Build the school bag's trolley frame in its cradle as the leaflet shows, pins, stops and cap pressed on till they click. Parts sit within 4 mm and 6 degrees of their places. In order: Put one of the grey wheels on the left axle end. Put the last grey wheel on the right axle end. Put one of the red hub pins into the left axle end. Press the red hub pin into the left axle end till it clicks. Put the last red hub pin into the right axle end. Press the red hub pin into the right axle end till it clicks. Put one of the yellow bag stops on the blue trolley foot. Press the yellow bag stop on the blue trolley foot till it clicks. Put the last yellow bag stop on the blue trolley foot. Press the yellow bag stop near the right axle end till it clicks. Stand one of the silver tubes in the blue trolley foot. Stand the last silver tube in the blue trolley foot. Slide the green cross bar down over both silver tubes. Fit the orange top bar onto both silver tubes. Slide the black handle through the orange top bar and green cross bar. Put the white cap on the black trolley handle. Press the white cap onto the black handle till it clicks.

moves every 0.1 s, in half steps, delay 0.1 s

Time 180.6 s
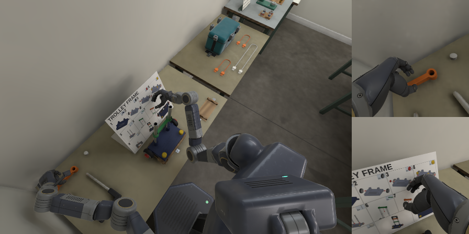C559 R492708388440577478465500594034t515522625i524571625m506572625r490540566l478539560e552719319 L377744288506598517582505443032t515477624i524430626m506430626r490460566l479461560e470697248

L504532501
L502520500
hold
hold
Lt500495500i500505500m500505500
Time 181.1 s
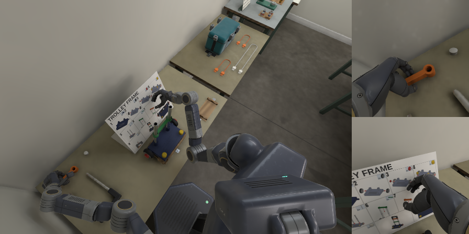C559 R491708388440577478465500594034t515522625i524571625m506572625r490540566l478539560e552719319 L377751288506598518582505443032t515477624i524430626m506430626r490460566l479461560e470698247

Lt500494500i500506500m500506500
Lt500494500i500506500m500506500
Lt500495500i500506500m500506500
Lt500496500i500506500m500506500
Lt500496500i500506500m500506500
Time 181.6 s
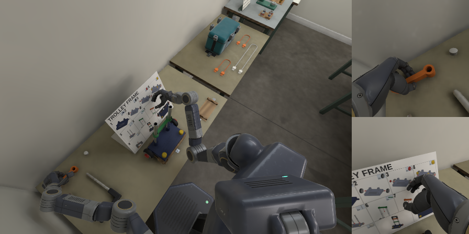C559 R491708388440577478465500594034t515522625i524571625m506572625r490540566l478539560e552719319 L377751288506598518582505443017t515470625i524438626m506438626r490460566l479461560e470698247

Lt500495500i500506500m500506500
Lt500497499i500502499m500502499
Lt501491497i499504498m500503497r500500498l500499499
Lt501486495i499505497m500505496r500500497l501500497
Li499506498
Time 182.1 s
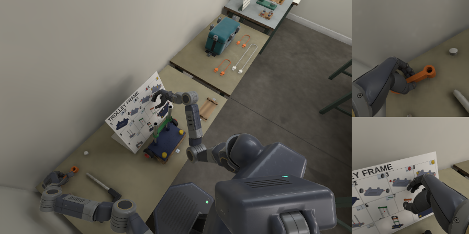C559 R492708388440577478465500594034t515522625i524571625m506572625r490540566l478539560e552719319 L377751288506598518582505443012t515468624i524441626m506441625r490460565l479461559e470698247

Lt501487496i499507498m499507498r500500497l501499497
Lr500500497l501500497
hold
Lr500500497l500500498
hold
Lr500499497l500500498
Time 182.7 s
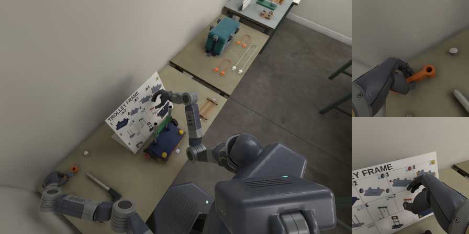C559 R492708388440577478465500594034t515522625i524571625m506572625r490540566l478539560e552719319 L377751288506598518582505443011t515467624i524441626m506441626r490460560l479461554e470698247

hold
L502496498l500499498e499494506
hold
Lr499499499
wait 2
L504476503r500499499l500499499
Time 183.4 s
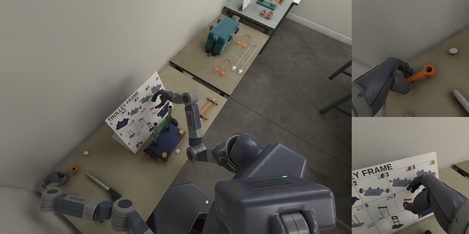C559 R492708388440577478465500594034t515522625i524571625m506572625r490540566l478539560e552719319 L377751288506598518582505443011t515467624i524441626m506441626r490459557l479459552e470698248

L509452510
L522446526
L535452544
L541460558
L543466560
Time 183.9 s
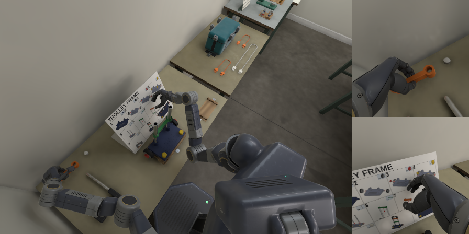C559 R492708388440577478465500594034t515522625i524571625m506572625r490540566l478539560e552719319 L381741294506598518582505443011t515467624i524441626m506441626r490458556l478458551e474698252

L538474551
L530480540
L517488521
L507494505
hold
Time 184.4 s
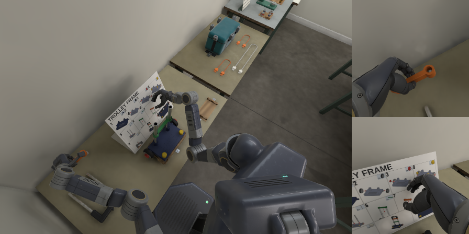C559 R492708388440577478465500594034t515522625i524571625m506572625r490540566l478539560e552719319 L390735307506598518582505443011t515467624i524441626m506441626r490458556l478458551e480698256

L500498498
hold
R500494498 L500492498e499490504
R500484498e498484502 L501484496e501480504
R500474498e500474500 L500474498e500472502
R502466498e500466500 L502466498e498464500
